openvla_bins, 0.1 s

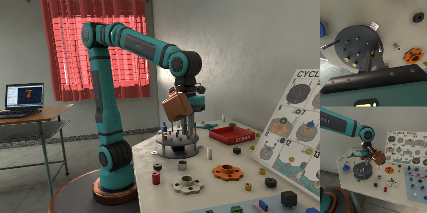R 93 84 691, 6 98 17, 84 4 -54, 13. Camera 282, -6 -98 -17

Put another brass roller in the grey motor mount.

128 128 128 128 128 128 0
